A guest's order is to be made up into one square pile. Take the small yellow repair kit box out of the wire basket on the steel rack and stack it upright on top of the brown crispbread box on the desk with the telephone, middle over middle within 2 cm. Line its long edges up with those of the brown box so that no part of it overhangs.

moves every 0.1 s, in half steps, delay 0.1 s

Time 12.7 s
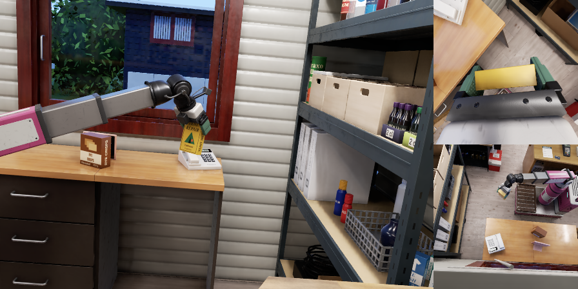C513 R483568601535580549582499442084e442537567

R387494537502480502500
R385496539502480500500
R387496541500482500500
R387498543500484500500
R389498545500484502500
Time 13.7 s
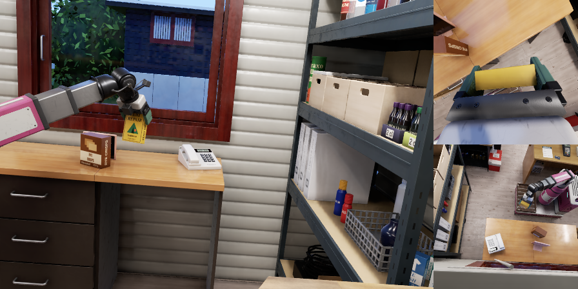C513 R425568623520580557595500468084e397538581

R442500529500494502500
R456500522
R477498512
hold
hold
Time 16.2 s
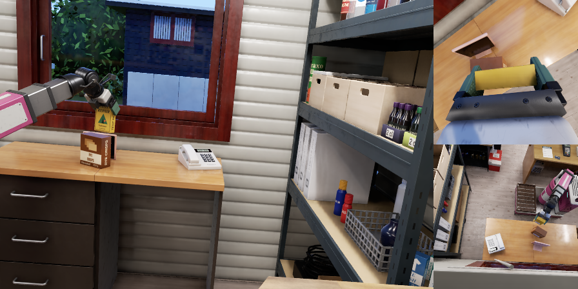C513 R387567661530569566591500459084e360542611

R452502558506504500500
R464510547504502500500
R473516536
R484522521
R491526509
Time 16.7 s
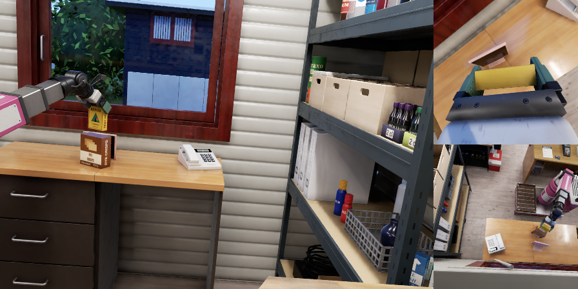C513 R377570675533566568590500456084e351546621

R498524500
R500518498
R502512498
R502510498
hold
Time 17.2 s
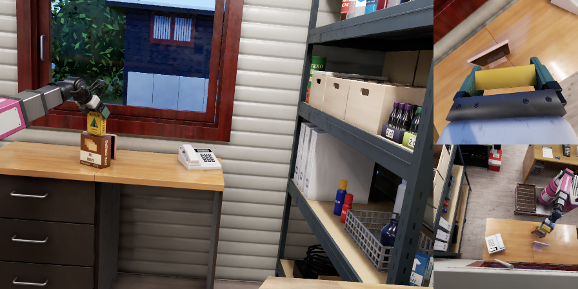C513 R376576676533566568590500456084e351551621

hold
hold
R502500498
R502502498
R502502498
R500500498500500500509
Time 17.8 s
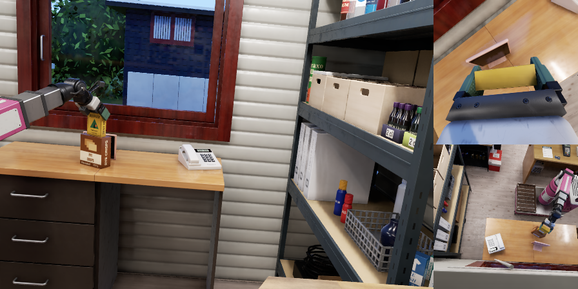C513 R376577676533566568590500456085e351551621

hold
hold
hold
R500496496
R495484484
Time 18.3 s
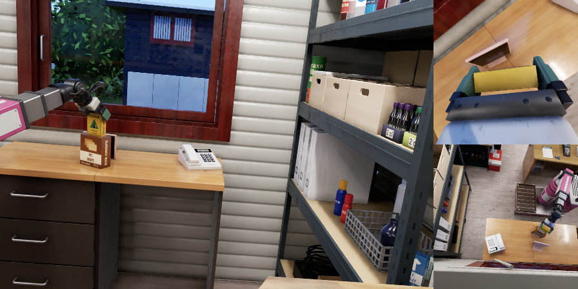C513 R376577676533566568590500456094e351551621

R490472471
R480456455
R473444444
R469438432
R468440428
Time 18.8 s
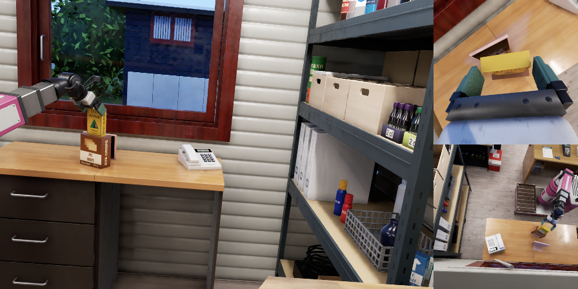C513 R371568666533566568590500456094e345543610

R469448432
R473458442
R478468452
R485474463
R492484479
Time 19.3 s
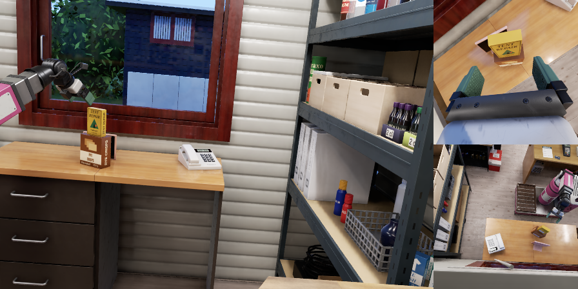C513 R364557651533566568590500456094e339535597

hold
hold
hold
hold
hold
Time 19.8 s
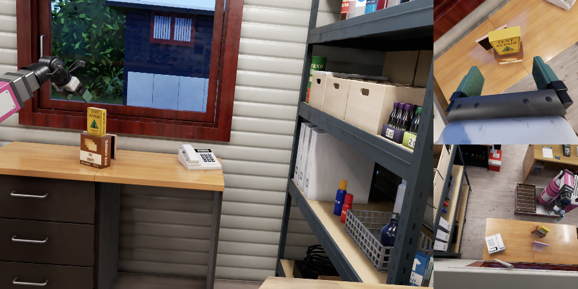C513 R363556649533566568590500456094e339535596

hold
hold
hold
hold
hold
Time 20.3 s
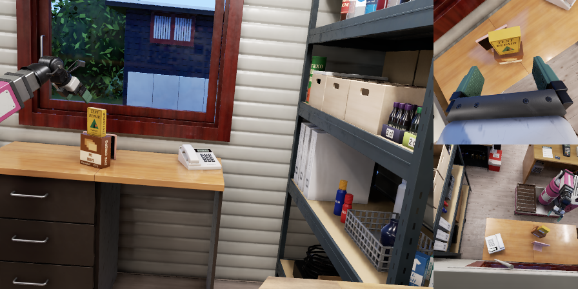C513 R363556649533566568590500456094e339535596

done
